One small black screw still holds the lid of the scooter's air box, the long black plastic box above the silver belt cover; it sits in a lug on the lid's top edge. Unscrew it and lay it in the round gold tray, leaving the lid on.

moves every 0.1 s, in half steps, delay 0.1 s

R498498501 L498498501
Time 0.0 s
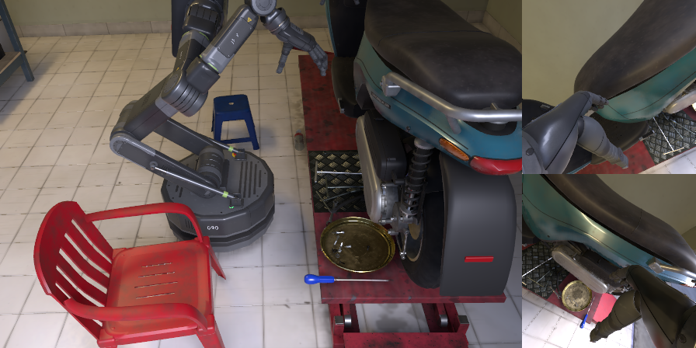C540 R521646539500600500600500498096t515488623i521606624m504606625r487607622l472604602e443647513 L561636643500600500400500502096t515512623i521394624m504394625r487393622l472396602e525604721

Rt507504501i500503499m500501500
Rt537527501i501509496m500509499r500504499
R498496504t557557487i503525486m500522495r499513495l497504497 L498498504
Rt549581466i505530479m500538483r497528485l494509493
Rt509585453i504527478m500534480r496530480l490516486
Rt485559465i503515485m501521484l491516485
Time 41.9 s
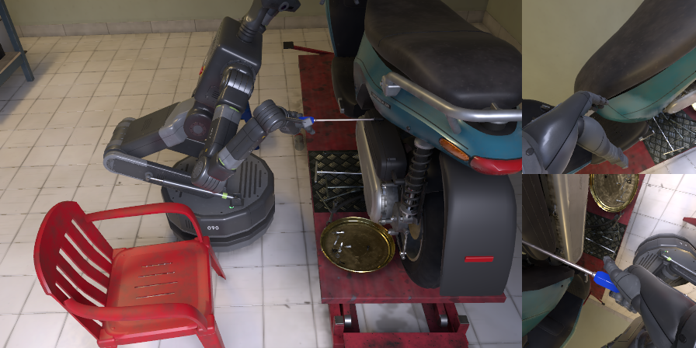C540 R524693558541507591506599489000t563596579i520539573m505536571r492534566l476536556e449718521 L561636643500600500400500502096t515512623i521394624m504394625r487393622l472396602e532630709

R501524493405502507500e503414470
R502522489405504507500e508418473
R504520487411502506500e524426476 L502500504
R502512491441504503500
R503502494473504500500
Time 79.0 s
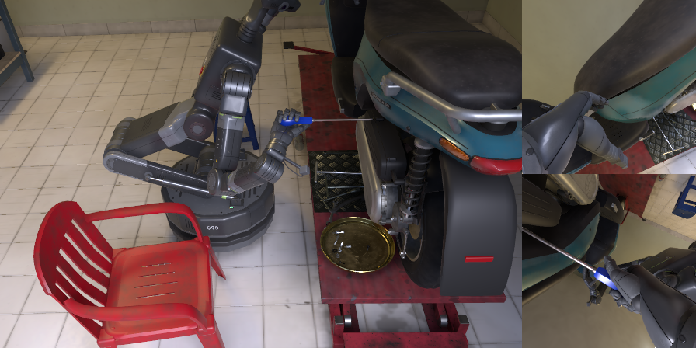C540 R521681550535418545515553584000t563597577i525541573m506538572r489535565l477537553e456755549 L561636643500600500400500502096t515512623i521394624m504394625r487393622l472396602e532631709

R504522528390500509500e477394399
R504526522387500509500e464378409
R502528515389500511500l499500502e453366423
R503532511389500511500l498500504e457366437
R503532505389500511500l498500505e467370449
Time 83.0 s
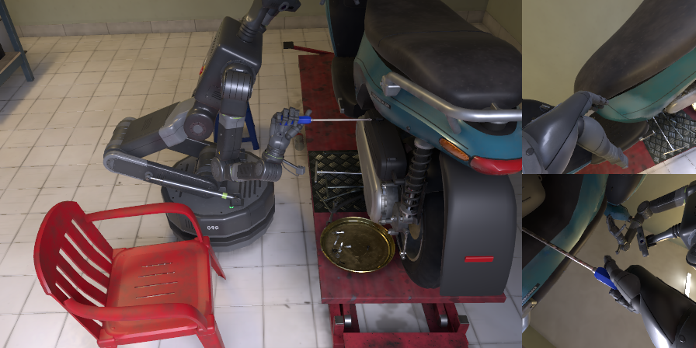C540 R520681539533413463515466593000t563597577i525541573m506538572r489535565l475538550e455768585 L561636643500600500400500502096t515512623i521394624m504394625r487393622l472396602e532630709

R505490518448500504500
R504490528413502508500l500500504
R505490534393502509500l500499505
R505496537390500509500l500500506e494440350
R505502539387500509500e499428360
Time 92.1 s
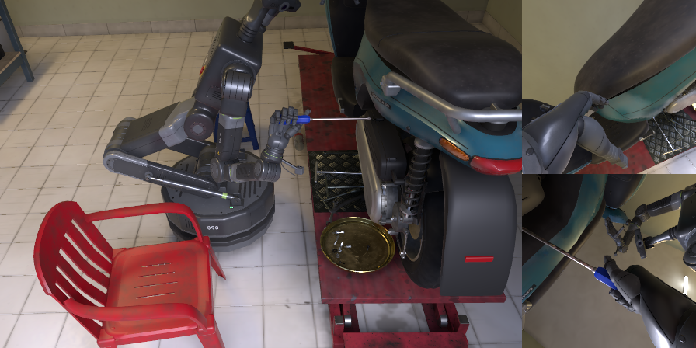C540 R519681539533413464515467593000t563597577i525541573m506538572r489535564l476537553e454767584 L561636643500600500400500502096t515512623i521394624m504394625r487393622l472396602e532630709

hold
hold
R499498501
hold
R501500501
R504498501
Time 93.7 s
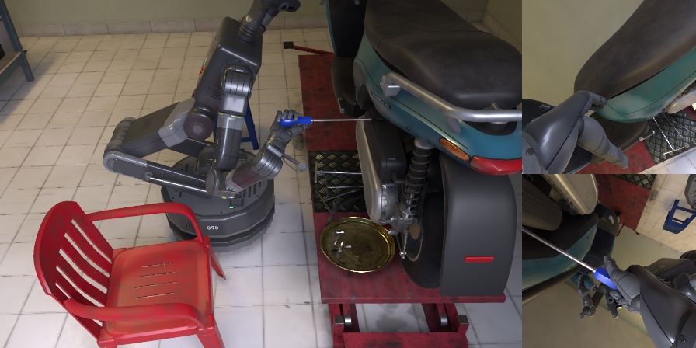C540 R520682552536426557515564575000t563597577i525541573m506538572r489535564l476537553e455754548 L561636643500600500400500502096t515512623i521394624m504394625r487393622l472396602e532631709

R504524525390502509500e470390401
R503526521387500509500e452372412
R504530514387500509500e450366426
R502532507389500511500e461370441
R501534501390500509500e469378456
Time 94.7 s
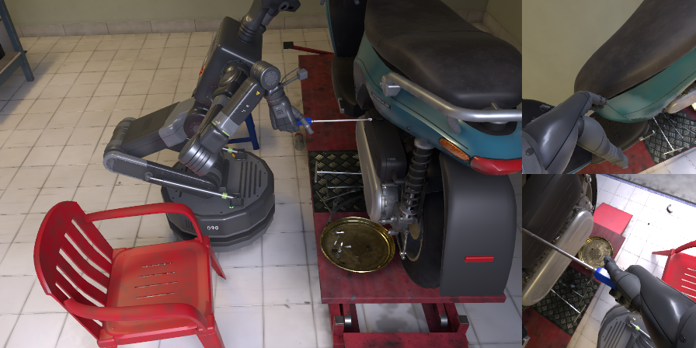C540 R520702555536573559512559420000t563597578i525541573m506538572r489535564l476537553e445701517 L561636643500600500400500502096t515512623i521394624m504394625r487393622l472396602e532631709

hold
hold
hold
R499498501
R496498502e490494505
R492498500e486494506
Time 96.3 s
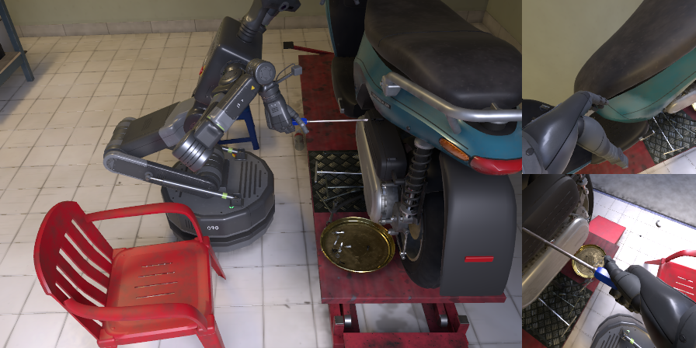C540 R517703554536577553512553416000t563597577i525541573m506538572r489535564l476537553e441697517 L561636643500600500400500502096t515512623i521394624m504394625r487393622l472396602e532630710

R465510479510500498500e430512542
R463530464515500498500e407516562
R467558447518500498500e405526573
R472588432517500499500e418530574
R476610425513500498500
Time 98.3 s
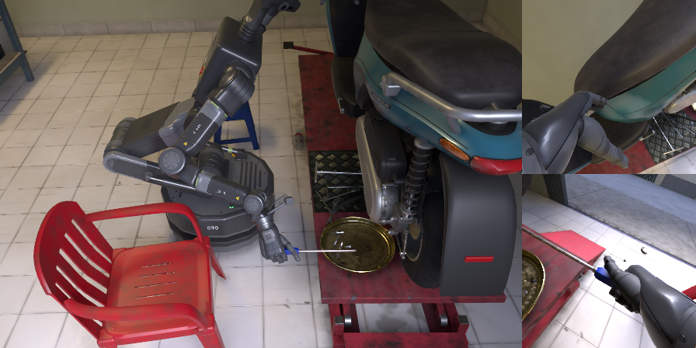C540 R509799497532594509512506401000t563597577i525541573m506538572r489535564l476537553e418732549 L561636643500600500400500502096t515512623i521394624m504394625r487393622l472396602e532630710

R555540453425498508500
R551536457431498508500e595602577
R549532460437498508500e599586572
R545534465444498506500e603570562
R542538471452498506500e597552538
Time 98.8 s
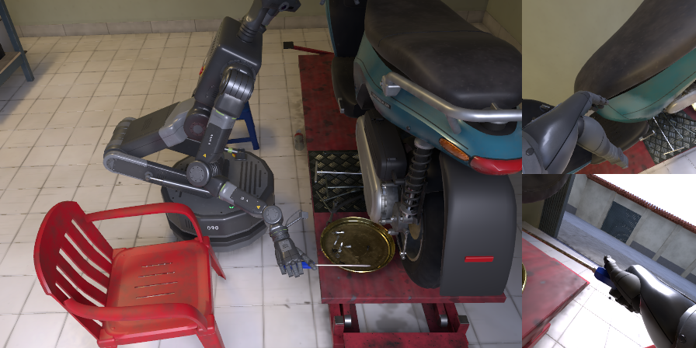C540 R521809485528587459516453413000t563597577i525541573m506538572r489535564l476537553e436757566 L561636643500600500400500502096t515512623i521394624m504394625r487393622l472396602e532630710

R538540475461498505500e581530508
R534540482472498502500
R529538488482498500500
R518530495
R511520497
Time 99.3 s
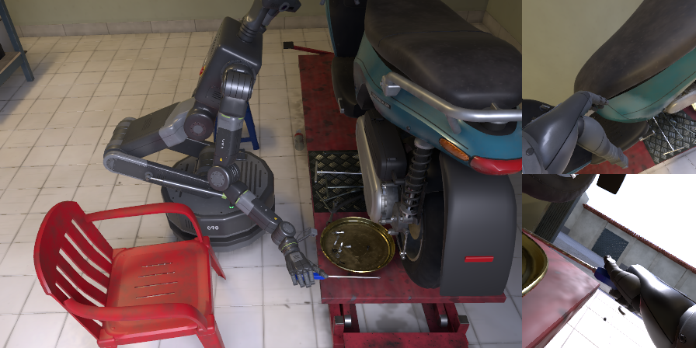C540 R529820481527574439518434427000t563597577i525541573m506538572r489535564l476537553e454764570 L561636643500600500400500502096t515512623i521394624m504394625r487393622l472396602e532630709

R506512500
R504504498
hold
R500496500
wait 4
R500496500
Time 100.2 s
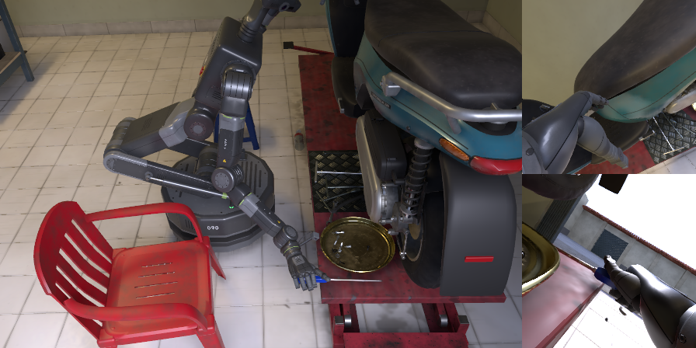C540 R531823480527574439518433428000t563597577i525541573m506538572r489535564l476537553e458764568 L561636643500600500400500502096t515512623i521394624m504394625r487393622l472396602e532630709

hold
hold
R500496500
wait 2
Ri500499505m500501508r500501509l500500507
Rm500503510
Ri499500505m500503510r500502509l501500507
Ri499499504m500504510r500503510l500501507
Ri499498503m500503508r500504510l500501508
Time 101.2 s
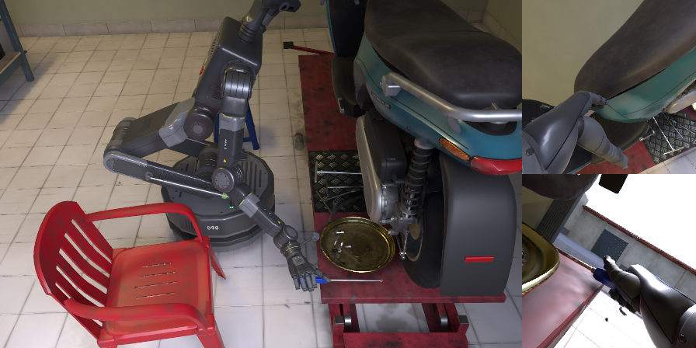C540 R531823480528574439518433428000t564596579i524540579m506540582r489536573l476537560e458764568 L561636643500600500400500502096t515512623i521394624m504394625r487393622l472396602e532630709

Ri500497502m500498504r500501507l499502508
Ri501496501m500495502r500497503l500499504
Ri501496501m500495501r501495501l500496501
Ri501497502m500497503r501496502l500494499
Ri500499504m500499504r500498503l501495499
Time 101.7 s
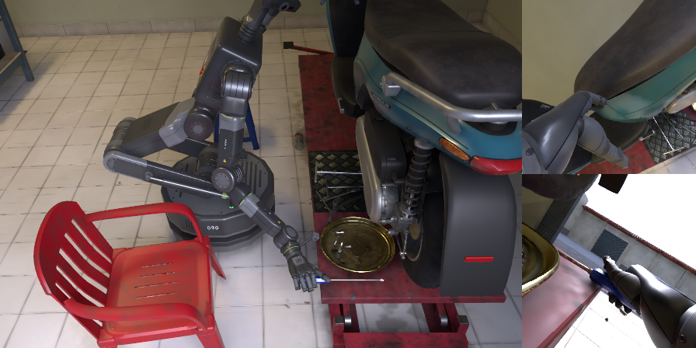C540 R531823480528574439518433428000t563596579i524535583m506538590r489535584l476536570e458764568 L561636643500600500400500502096t515512623i521394624m504394625r487393622l472396602e532630709

Ri499502507m500499505r500499504l501498502
Ri498503507r500499505l501500505
Ri499502506r500500505l500501505
Ri499501505r500500504l500500505
Rt501500501i498522506m499524508r498522508l494516510
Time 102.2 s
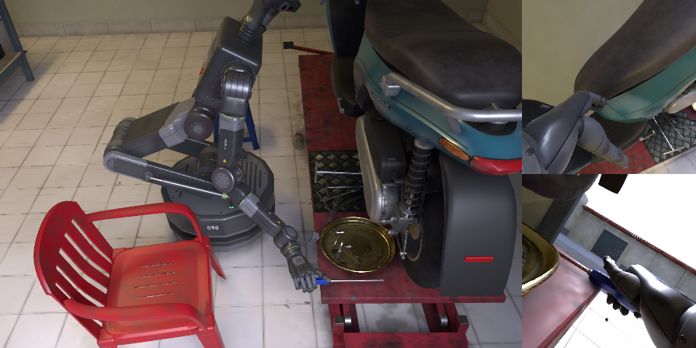C540 R531823480528574439518433428000t563596579i523536592m506536596r490533591l477532573e458764568 L561636643500600500400500502096t515512623i521394624m504394625r487393622l472396602e532630709

Ri499540511m498548515r497545514l491535516
Rl492532513
Ri502522505m500524505l497519506
Ri502509501r500507500l500507501
hold
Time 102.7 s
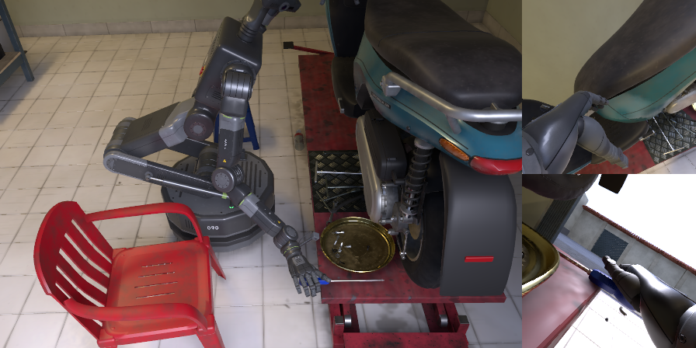C540 R531823480528574439518433428000t564596580i522576605m504582611r487576606l468566591e458764568 L561636643500600500400500502096t515512623i521394624m504394625r487393622l472396602e532630709

hold
Ri500501500
hold
R497490506
R494480513
R492480512
hold
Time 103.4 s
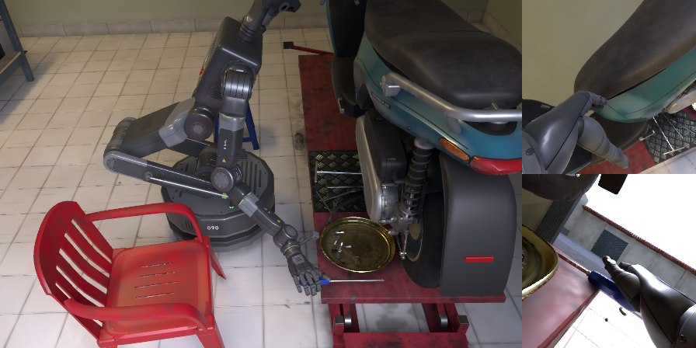C540 R531822481528574439518433428000t564596580i523580605m505584611r487578606l469568591e457765569 L561636643500600500400500502096t515512623i521394624m504394625r487393622l472396602e532630709

hold
hold
R492482509
R483468517503500500500
R472452523514504499500
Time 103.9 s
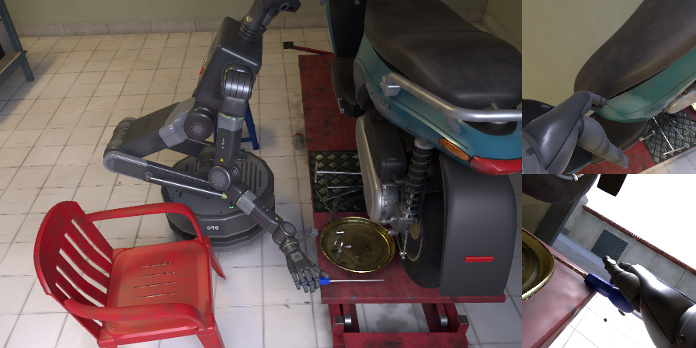C540 R529819483528574439518433428000t564596580i523580605m505584611r487578606l469568591e455765570 L561636643500600500400500502096t515512623i521394624m504394625r487393622l472396602e532630709

R466442523525506499500e451494537
R468442517534506498500e445484505
R475454510540506501500
R485466502545506500500
R488472495552508498500
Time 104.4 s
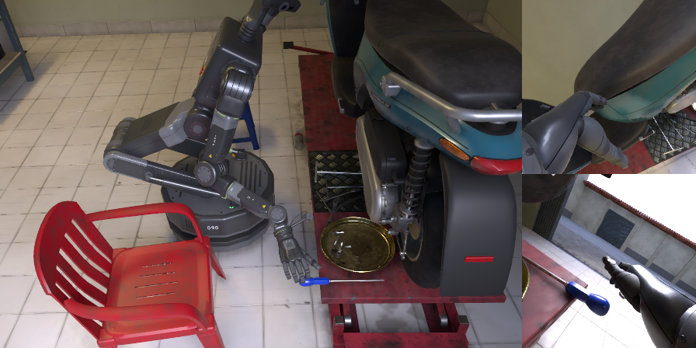C540 R522808487524587457515453413000t564596580i523580605m505584611r487578606l469568591e443762573 L561636643500600500400500502096t515512623i521394624m504394625r487393622l472396602e532630709

R489474485559510497500
R490474478564510498500
R492476476565510499500
R492478476564510501500
R490478478561510498500e524452419
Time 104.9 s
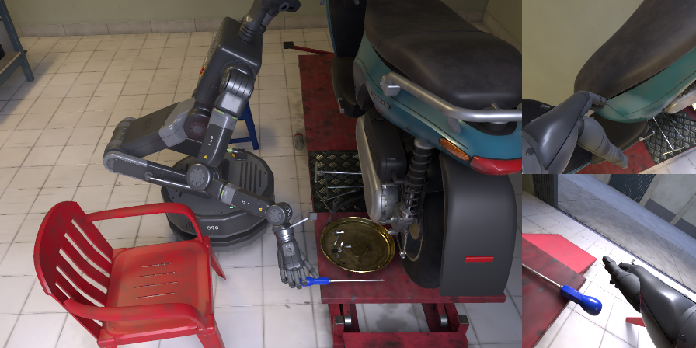C540 R520804484521598502507501400000t564596580i523580605m505584611r487578606l469568591e439751551 L561636643500600500400500502096t515512623i521394624m504394625r487393622l472396602e532630709

R492480479552508498500
R493482483541508499500
R497490492523504499500
hold
hold
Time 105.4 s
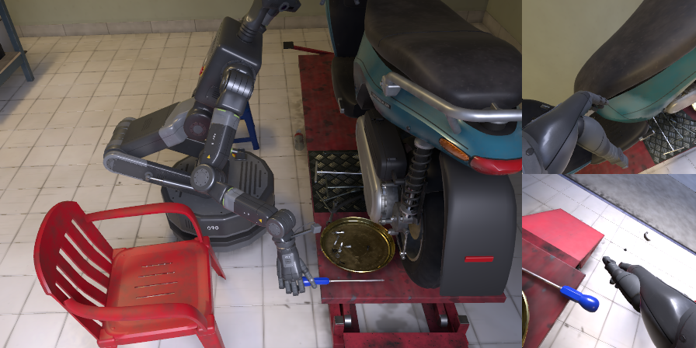C540 R519800481521592534502534406000t564596580i523580605m505584611r487578606l469568591e446742538 L561636643500600500400500502096t515512623i521394624m504394625r487393622l472396602e532630710

hold
Rt503496502i500501503m500499500
Rt512476515i498507512m500488496r500494499l500499500
Rt505445534i495517518m500473488r501480492l501491497
Rt475420541i494523513m501468475r502468477l506478487
Rt445420528i494515505m502474470r503471466l508475476
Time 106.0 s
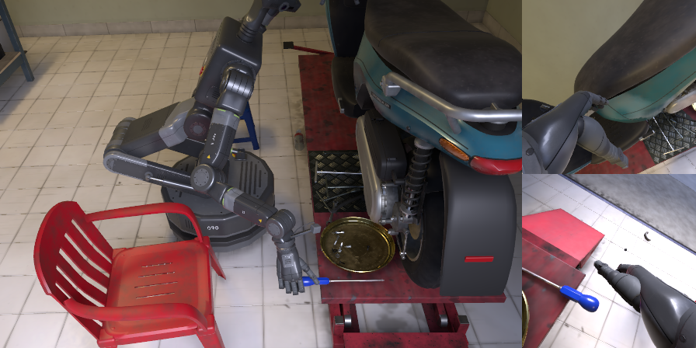C540 R518800481521592533502534406000t575572596i521590619m504570606r487569603l469566591e446743538 L561636643500600500400500502096t515512623i521394624m504394625r487393622l472396602e532630710

Rt452446510i497502501r502484472l512484476
Rt470473498i499500500l507494484
Rt489489497m500499496r500499494
Rt493495498l501499496
R500498500503500500500t496506501i499497501
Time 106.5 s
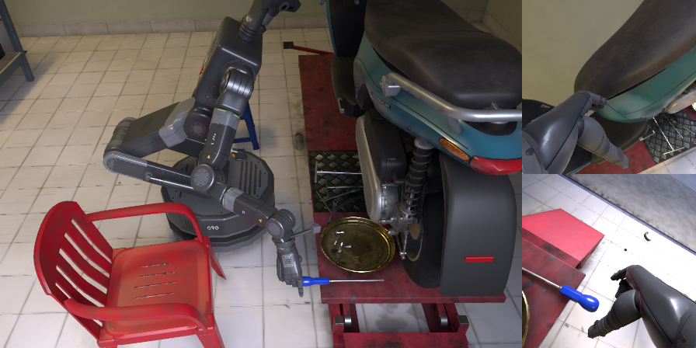C540 R518800481521592533502534406070t519490624i516605624m506544576r490541567l479540562e446743538 L561636643500600500400500502096t515512623i521394624m504394625r487393622l472396602e532630710

R501504501508502500500t498513501i499491501
R504512501517502499500t500516501i500489501
R506520500524502500500t500512500i500488500
R507526501530500500500t500510500i500488500
R509530502531500498500i500494500
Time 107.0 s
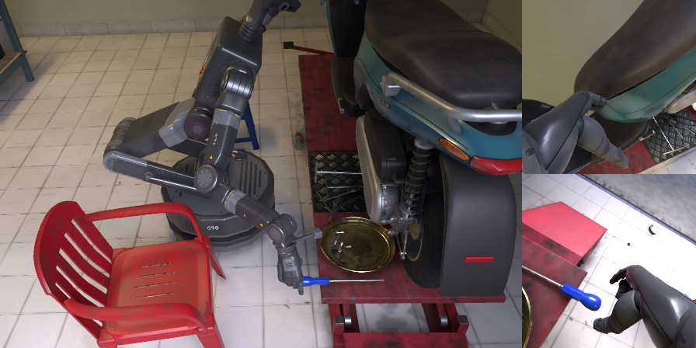C540 R519803481520588542501543410049t515505624i515593625m506544575r490541566l479539560e449742536 L561636643500600500400500502096t515512623i521394624m504394625r487393622l472396602e532630710

R509532508528502498500i500494500
R509530511520502499500t500505500i500495500m500499499
R509526516511500499500t501512499i501488500m500499497r500500498l500500498
R507520517506500500500t500503500i500496500m500500499r500499500l500500499
R505514512t500495500i500503500m500500501r500500501l500500501
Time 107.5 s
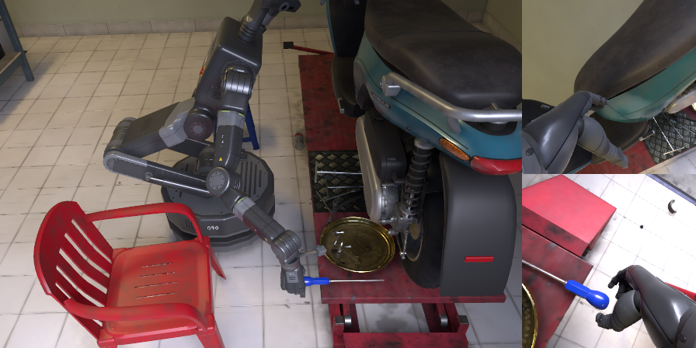C540 R521811484521578559500560420031t516515624i515580625m506543573r490541565l479539559e459742533 L561636643500600500400500502096t515512623i521394624m504394625r487393622l472396602e532630710

Rl500500501
R500500503500500500500
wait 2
Rt500502500i500499500
Rt500506500i500495500
hold
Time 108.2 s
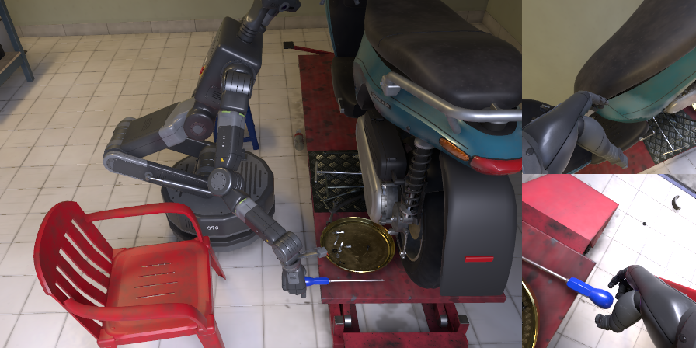C540 R522813485520577560500562421036t516512624i515582625m506543574r490540566l478539560e460743534 L561636643500600500400500502096t515512623i521394624m504394625r487393622l472396602e532630710

Rt500504500i500495500
Rt500504500i500495500
Ri500495500
Rt500504500i500495500
Rt500504500i500495500
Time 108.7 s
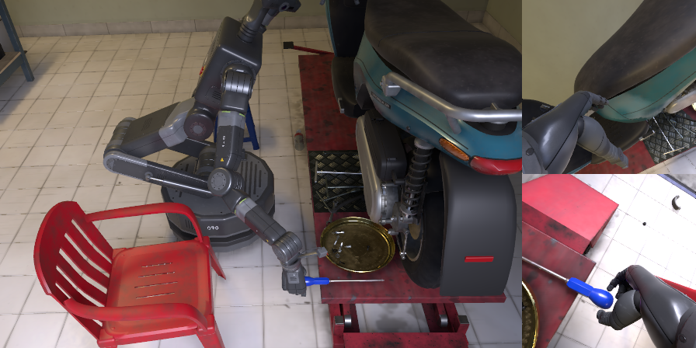C540 R522813485521577560500561421025t516519624i515574625m506543574r490540566l478539560e460743534 L561636643500600500400500502096t515512623i521394624m504394625r487393622l472396602e532630710

Rt500504500i500495500
Rt500504500i500495500
Rt499504500i499495500
Rt499505500i499495500
Rt500502500i500498500
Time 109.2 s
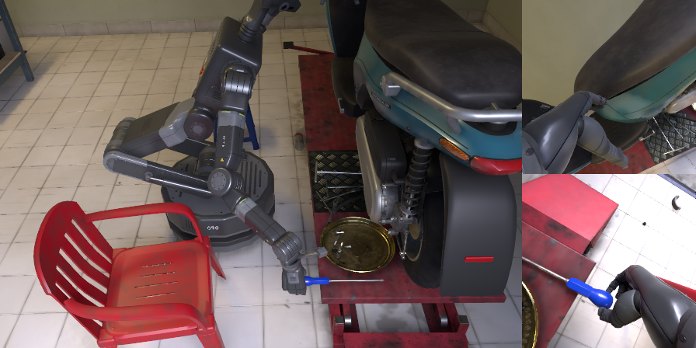C540 R522813485521577560500561421017t515524625i515568626m506543574r490540566l478539560e460743534 L561636643500600500400500502096t515512623i521394624m504394625r487393622l472396602e532630710

Rt500506498i501494498m500500499r500500499l501500499
Rt501511497i502489497m500500497r500500497l501500497
Rt501513497i502488497
Rt501513497i502487497m500500497r500500497l501500497
Rt501513497m500500497r500500497l501500497
Rm500500497r500500497
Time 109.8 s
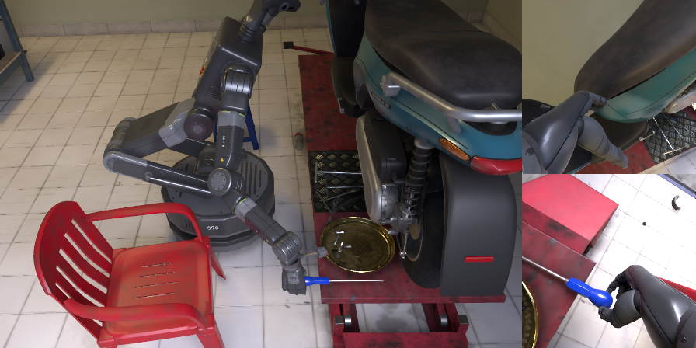C540 R522813485521577560500561421014t515525624i515565625m506543571r490540563l479539556e460743534 L561636643500600500400500502096t515512623i521394624m504394625r487393622l472396602e532630710

Rm500500497r500500497l500500498
hold
Rt501514497m500500497r500501497l500501498
hold
Rm500500497l500501498
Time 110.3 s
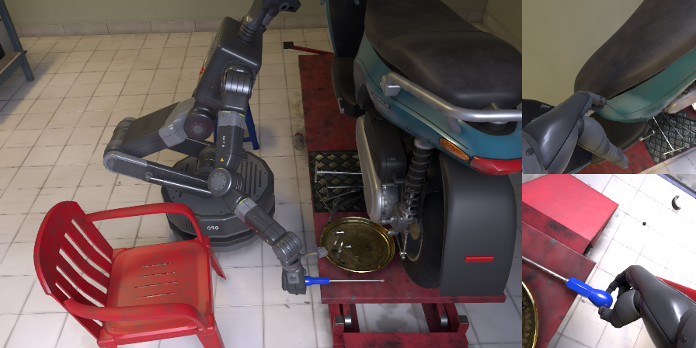C540 R522813485520577560500561421014t515525624i515565625m507544566r490540558l479540553e460743534 L561636643500600500400500502096t515512623i521394624m504394625r487393622l472396602e532630710

hold
Rt501513497m500501498r500501499l500501499
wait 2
R500494503494500500500r499501499
R502492504489500501500
R502490507477500501500
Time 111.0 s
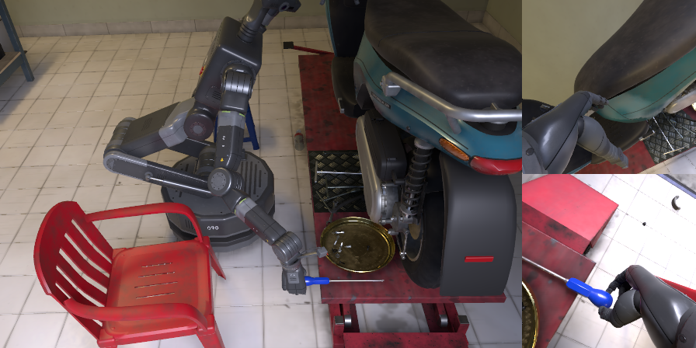C540 R522813485520578559500561421014t515526624i515565626m507545563r490542557l478541551e460743534 L561636643500600500400500502096t515512623i521394624m504394625r487393622l472396602e532630710

R502490507467500500500
R502492510462500501500t501514497i501487496r500501499l500501500
R503494511459500501500
R504494514459500501500
R504496514459500501500
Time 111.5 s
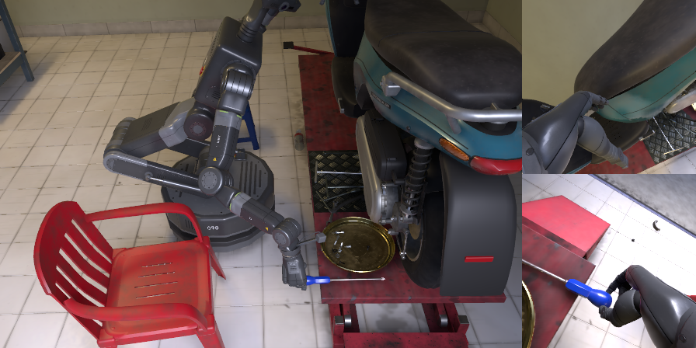C540 R523812486521591537500538407012t515527624i515564625m507544563r490543556l478542551e450746540 L561636643500600500400500502096t515512623i521394624m504394625r487393622l472396602e532630710

R505496512459500501500
R503498511459500501500
R506498511459500501500
R503498511458500502500
R505498512458502502500e501528547
